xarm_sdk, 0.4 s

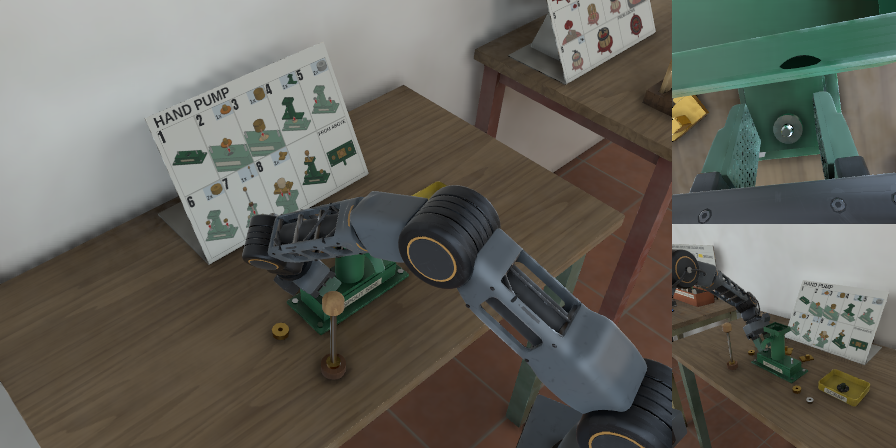R 583 -156 77, -19 -51 -84, -93 36 0, 42. Camera 161 577 1009, 34 -64 -69, -88 -47 0
arm.set_servo_cartesian([582.8, -156.4, 76.9, -180.0, -33.0, -111.0])
arm.set_gripper_position(376)

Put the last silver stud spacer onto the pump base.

arm.set_servo_cartesian([565.1, -137.7, 158.2, -179.9, -33.0, -109.4])
